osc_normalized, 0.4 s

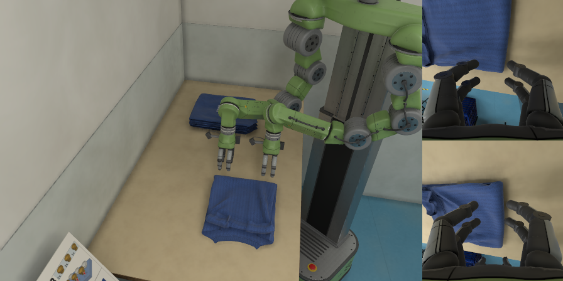R 435 -242 109, 14 11 -98, -79 -59 -18, 49, tips 19 -32 146, 18 32 147, -18 32 146, -18 -33 146. L 327 -97 109, 14 10 -98, -79 -59 -17, 49, tips 18 32 147, 18 -32 147, -18 -32 146, -18 32 147. Base. Camera 1266 576 1130, -53 -58 -61, -74 67 1

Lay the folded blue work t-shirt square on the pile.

[-0.068, -0.045, -0.014, 0.000, 0.000, 0.000, 0.23, 0.000, 0.000, 0.000, 0.000, 0.000, 0.000, 0.000, 0.000, 0.000, 0.000, 0.000, 0.000, -0.066, -0.047, -0.018, 0.005, -0.007, 0.000, 0.23, 0.000, 0.000, 0.000, 0.000, 0.000, 0.000, 0.000, 0.000, 0.000, 0.000, 0.000, 0.000, 0.000, 0.000, 0.000]
